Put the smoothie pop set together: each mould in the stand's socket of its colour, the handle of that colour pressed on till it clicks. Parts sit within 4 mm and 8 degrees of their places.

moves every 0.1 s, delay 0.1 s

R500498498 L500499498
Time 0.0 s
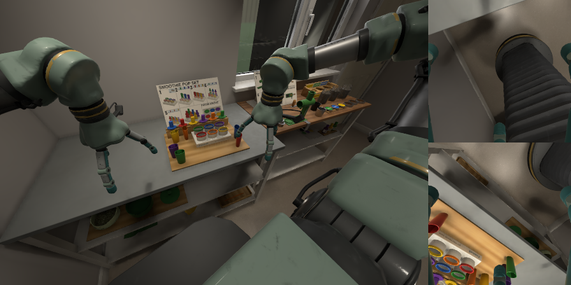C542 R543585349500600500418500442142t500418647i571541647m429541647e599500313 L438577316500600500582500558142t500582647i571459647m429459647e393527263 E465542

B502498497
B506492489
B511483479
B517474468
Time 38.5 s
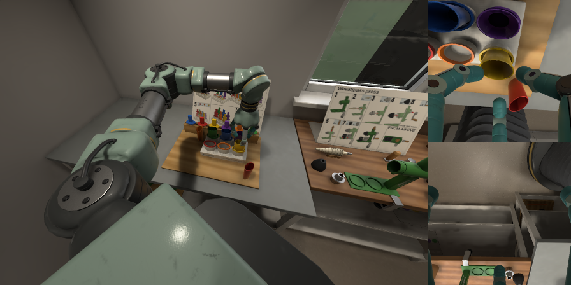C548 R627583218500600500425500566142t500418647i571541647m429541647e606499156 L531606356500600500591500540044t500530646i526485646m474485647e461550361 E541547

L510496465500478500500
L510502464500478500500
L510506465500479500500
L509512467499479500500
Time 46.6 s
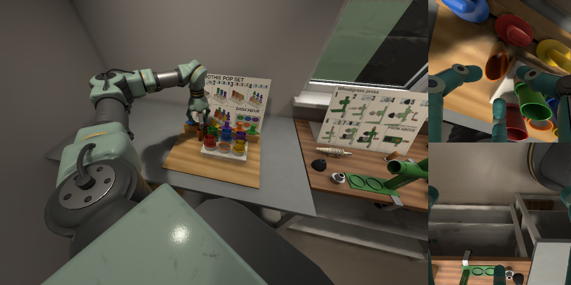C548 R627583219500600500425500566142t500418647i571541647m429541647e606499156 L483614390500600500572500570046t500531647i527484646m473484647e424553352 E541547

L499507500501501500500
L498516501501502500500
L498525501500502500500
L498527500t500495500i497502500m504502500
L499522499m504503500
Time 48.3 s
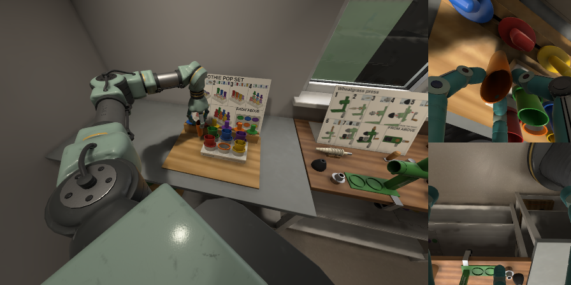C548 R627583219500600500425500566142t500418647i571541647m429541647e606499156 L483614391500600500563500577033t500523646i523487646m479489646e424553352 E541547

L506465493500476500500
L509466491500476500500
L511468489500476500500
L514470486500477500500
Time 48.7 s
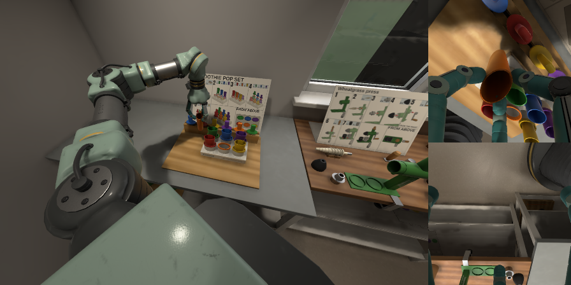C548 R627583219500600500425500566142t500418647i571541647m429541647e606499156 L486601389500600500536500593033t500523646i523487646m479488646e425549353 E541547

L517474484500477500500
L520478481500476500500
L522483479500476500500
L524488477500476500500i494503498m505502498
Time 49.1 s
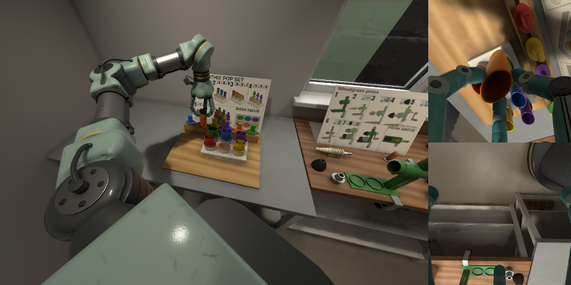C548 R627583219500600500425500566142t500418647i571541647m429541647e606499156 L490594384500600500513500599033t500523646i523487646m479488646e428547354 E541547

L525493476500476500500
L525497476499476500500t500496498i493504497m506503497e520500507
L525499476499477500500e521501507
L525501476499477500500i494503498m504502498e522503507
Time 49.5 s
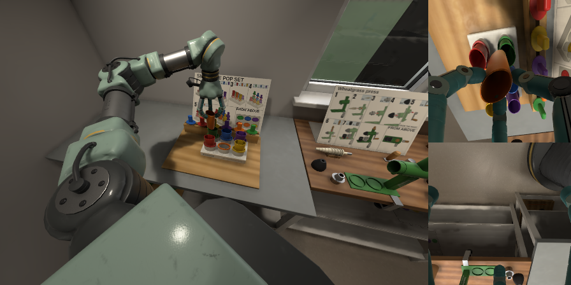C548 R627583219500600500425500566142t500418647i571541647m429541647e606499156 L500591376500600500481500598033t500523646i523487646m480488646e435547356 E541547

L525503476500476500500i493503498m505502498e523507507
L525506476500476500500i494503498m505502499e521508506
L523510478500476500500e521511506
L520516481500476500500i493504498m506502498
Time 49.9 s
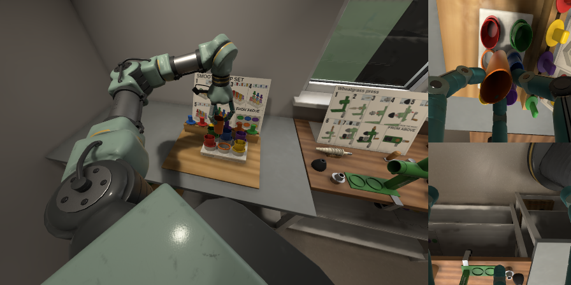C548 R627583219500600500425500566142t500418647i571541647m429541647e606499156 L508592369499600500458500591033t500523646i523486646m479488646e440548358 E541547

L515522485500477499500
L509528491500484499500
L504528495500491499500
L500520498t500498500i495503498m503501499
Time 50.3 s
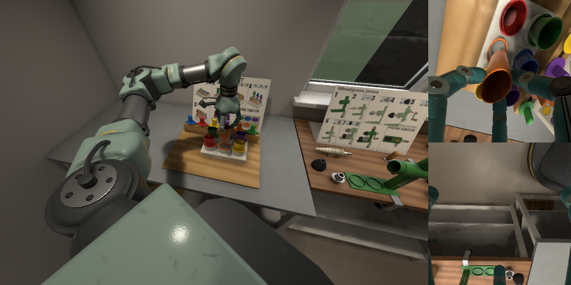C548 R627583219500600500425500566142t500418647i571541647m429541647e606499156 L514601364500600500436500577033t500523646i523486646m479488646e445555359 E541547

hold
hold
L499499499500500500500t500497499
hold
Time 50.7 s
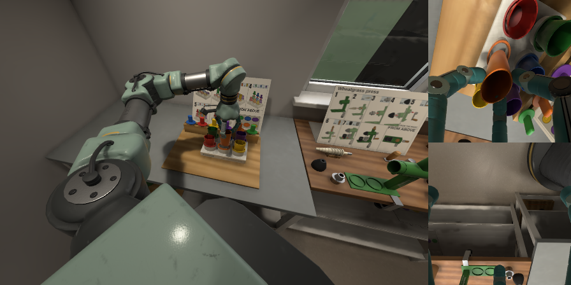C548 R627583219500600500425500566142t500418647i571541647m429541647e606499156 L514605363500600500434500575033t500523647i523487646m479488646e444557359 E541547

hold
L499505500500499500500
L498512501500497500500i494503498m504501499
L497521501
L498525501
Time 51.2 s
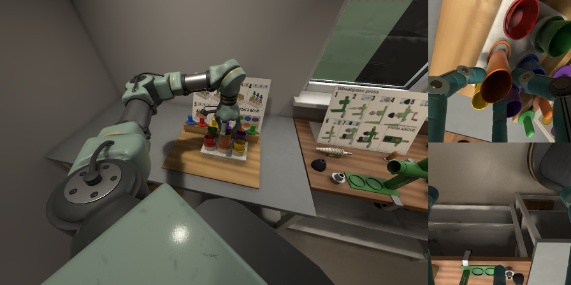C548 R627583219500600500425500566142t500418647i571541647m429541647e606499156 L514607364500600500433500574033t500523647i523487646m479488646e444559359 E541547

L499525500m505502498
L499521499t500496498
L499515499
L499510499i493504497
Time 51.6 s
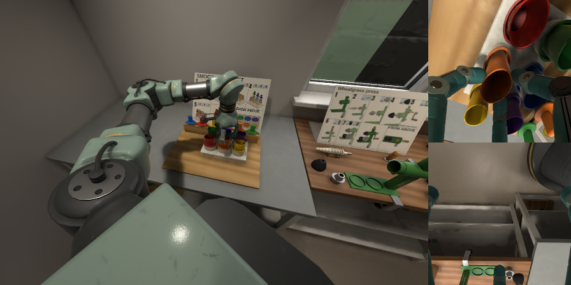C548 R627583219500600500425500566142t500418647i571541647m429541647e606499156 L513615364500600500432500573033t500523646i523486646m479488646e444563358 E541547

L499505499
hold
hold
Lt500497499i495503498
L499498500t500499500i498501500m501500500
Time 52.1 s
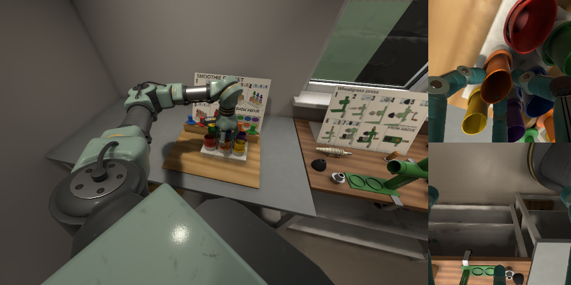C548 R627583219500600500425500566142t500418647i571541647m429541647e606499156 L513617364500600500432500574033t500523646i522487646m479488646e443564358 E541547

L499497500t500501500i501500500m499500500
L499495500t500502500i502499500m498499500
L500486500500502500500t500503500i503498500m497498500
L500476503500504500500t500504500i503498500m497498500
L502470515500509500500t500504500m497498500
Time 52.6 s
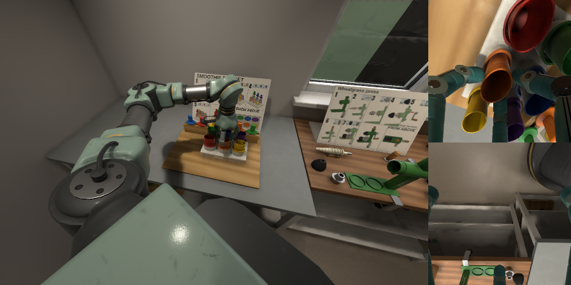C548 R627583219500600500425500566142t500418647i571541647m429541647e606499156 L513616364500600500433500574037t500525646i525485646m477488646e443563358 E541547

L505470529500514500500t500496500i497502500m504501500
L508476545500518500500t500496500i491506500m504502500
L509484556500521500500t500496500
L510493562500521500500t500496500i496502500m504502500
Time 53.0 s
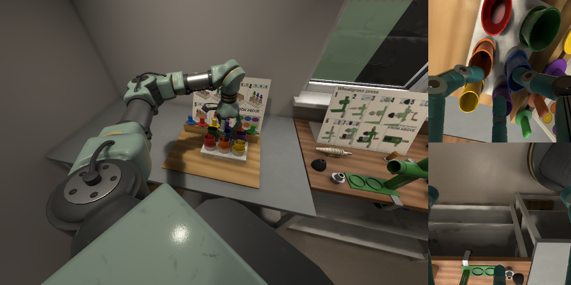C548 R627583219500600500425500566142t500418647i571541647m429541647e606499156 L515606375500600499446500584033t500524646i521488647m478487646e448555360 E541547

L509501560501521500500t500496500i497501500m504502500
L507509547501518500500t500499500i498501500m502501500
L504515531502514500500t500496499i493504498m506503498
L502513516501509500500t500499500i499501500m502501500
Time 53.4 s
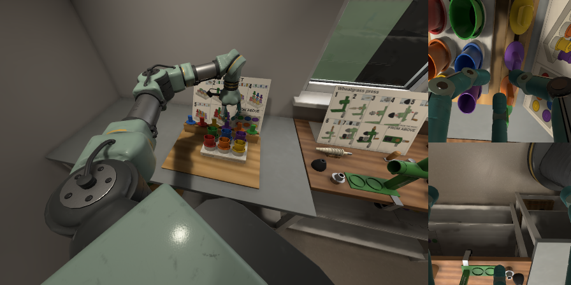C548 R627583218500600500425500566142t500418647i571541647m429541647e606499156 L518606392499600499464501593026t500521646i518489646m482489646e456553361 E541547

Lt500496499i496503498m505503498
Lt500501501i503499501m498499501
Lm498499501
hold
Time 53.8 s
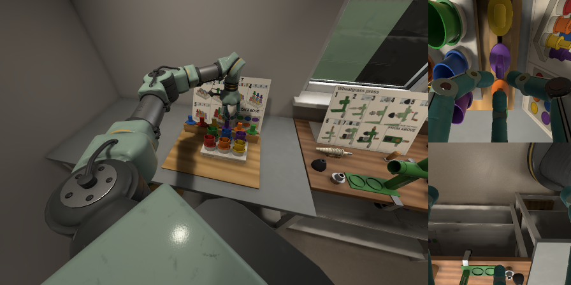C548 R627583218500600500425500566142t500418647i571541647m429541647e606499156 L519610396499600500472500596020t500519646i515492646m484491646e458554361 E541547

hold
L498507500
L498516501
L498522501
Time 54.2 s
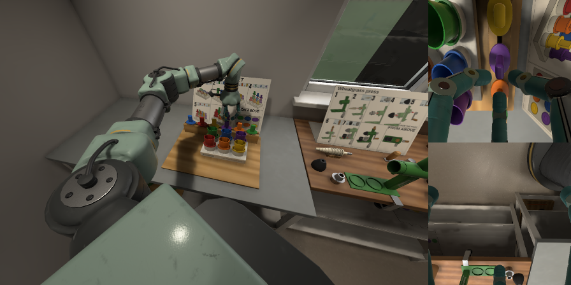C548 R627583218500600500425500566142t500418647i571541647m429541647e606499156 L519612396499600500472500596024t500520647i517490646m483490646e458556361 E541547

L498523501t500495500i497502500m503502500
L499518500i496502500m504502500
L499513499t500494500i496502500m504502500
Lt500494500i496502500m504503500
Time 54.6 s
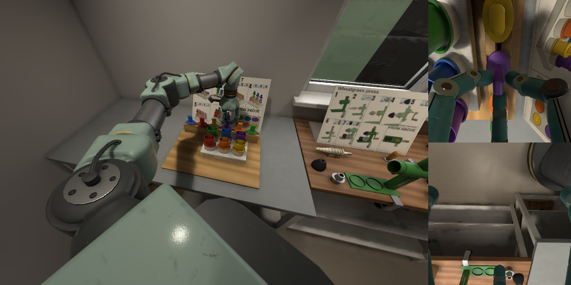C548 R627583218500600500425500566142t500418647i571541647m429541647e606499156 L519619397499600500472500596016t500515647i514492647m486492647e458559360 E541547

L499500499t500494500i499500500m504503500
L499487499t500498499i498501499m501501499
L499473499t500494496i492505495m507504495
L500456499t500490494i485510492m513507492
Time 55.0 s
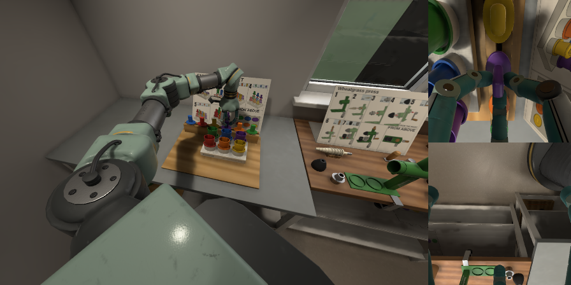C548 R627583218500600500425500566142t500418647i571541647m429541647e606499156 L519618397499600500472500596014t500513647i514491647m487492647e458559360 E541547

L501447497t500487493i483511490m516509491
L507444488
L514448476m514507492
L522455464500500501500
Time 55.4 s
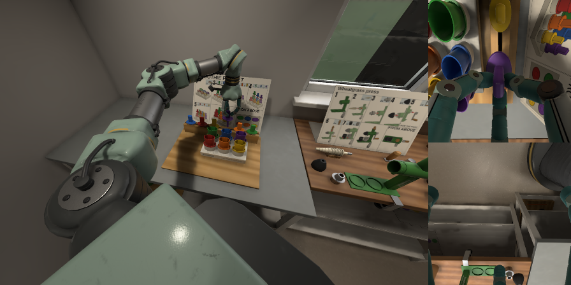C548 R627583218500600500425500566142t500418647i571541647m429541647e606499156 L521599394500600500472500596010t500512646i512493646m489494645e459548361 E541547

L527463456
L530471452500500501500
L529480454500500501500
L522494463
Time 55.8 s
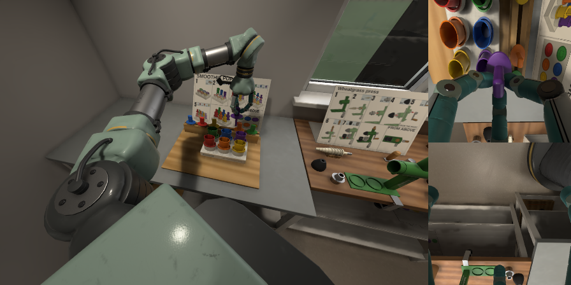C548 R627583218500600500425500566142t500418647i571541647m429541647e606499156 L530589379498600501472499596010t500512646i512493646m489494645e464543360 E541547

L514505475
L506508487
hold
L500501498
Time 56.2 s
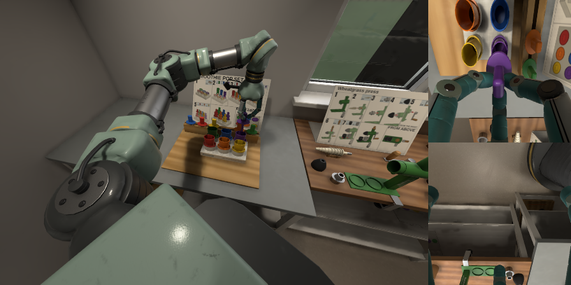C548 R627583218500600500425500566142t500418647i571541647m429541647e606499156 L534590373498600500472499596010t500512646i512493646m489494645e467544361 E541547

hold
Li485511490
hold
L499504500500501502500t500480488i476516482m522512485
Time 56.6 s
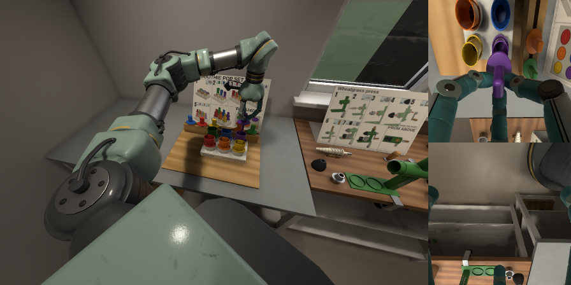C548 R627583218500600500425500566142t500418647i571541647m429541647e606499156 L534591373498600500472499596010t500512646i512493646m489494645e467544361 E541547

L500513501500501504500t500472480i466521470m532518473
L500523501500501505500t500471480i466521469m532518472
L500530500
L499532500500500502500i466522469
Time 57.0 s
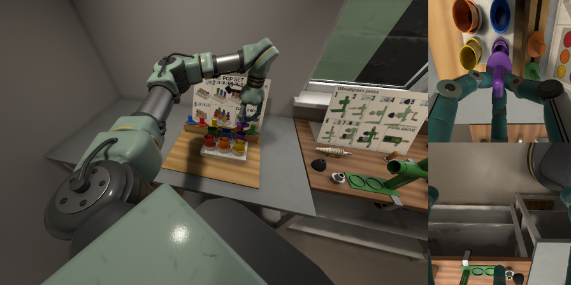C548 R627583218500600500425500566142t500418647i571541647m429541647e606499156 L535597373493600500473498596008t500511646i512493646m491494645e469547361 E541547

L499529499
L499522499
L499516499
L499513499
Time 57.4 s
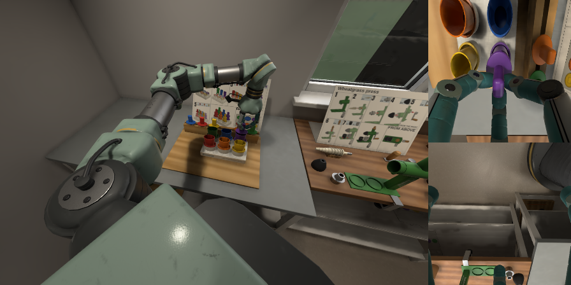C548 R627583218500600500425500566142t500418647i571541647m429541647e606499156 L535606373493600500473498596008t500511646i512493646m491494645e470552361 E541547

L499511500
L499511500
L498512500
L498513499t501472480i466522468m530517474
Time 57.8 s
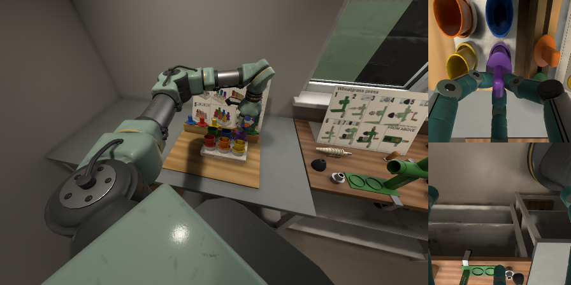C548 R627583219500600500425500566142t500418647i571541647m429541647e606499156 L535608373493600500473498596008t500511645i512493645m491494644e470554361 E541547

L498513500i466520470m531518472
hold
hold
hold
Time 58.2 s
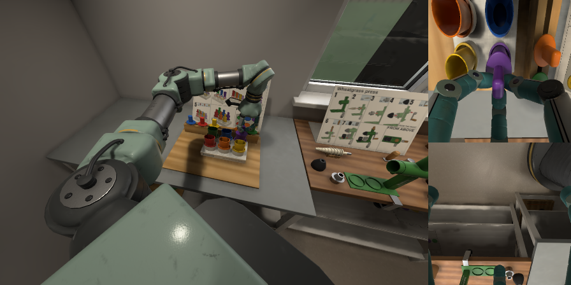C548 R627583219500600500425500566142t500418647i571541647m429541647e606499157 L535608374493600501473498596007t500510645i512493645m491494644e470554362 E541547

L496505500t500479487i473516480m524515481
L496500500t500492496i490506495m509506495
L496499500t500501500i501500500m499500500
Lt500502500i501499500m499499500
L497499499t500503500i502499500m498498500
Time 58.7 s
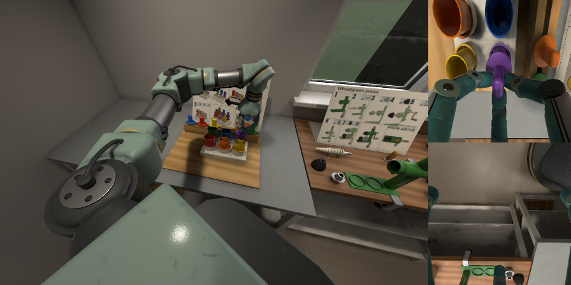C548 R627583219500600500425500566142t500418647i571541647m429541647e606499156 L535608373493600500473498596012t500513646i514491646m490493644e469553361 E541547

Lt500503500i503499500m497498500
Lt500507500i505498500m493496501
L498496500t500507501m493497502
L499486500
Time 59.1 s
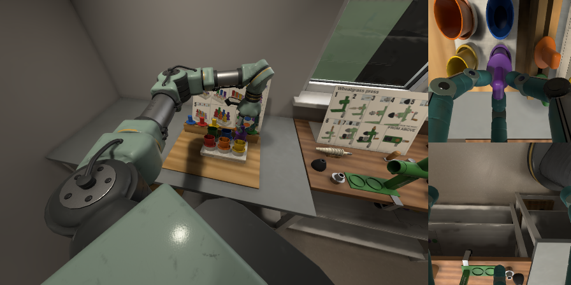C548 R627583218500600500425500566142t500418647i571541647m429541647e606499156 L534608373493600500473498596021t500518646i517490646m485491645e469553361 E541547

L500475500
L503468503500500499500
L508470507500500498500
L519483516m499500500
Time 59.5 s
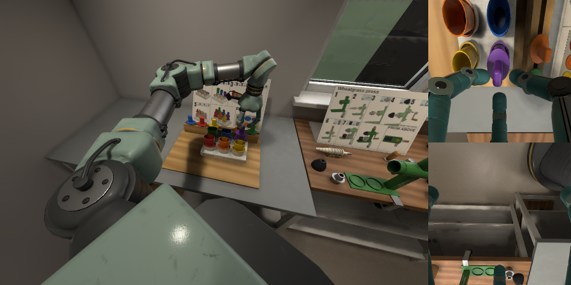C548 R627583218500600500425500566142t500418647i571541647m429541647e606499156 L535600374494600500473498596027t500522647i519489646m482489646e470548361 E541547

L529498525500500497500t500498500i498501500m501501500
L536513532500499497500t500495498i495503498m505503498
L537524533500499496500t500499500i499501500m501500500
L530529526501499496500t500495498i494503497m506503497
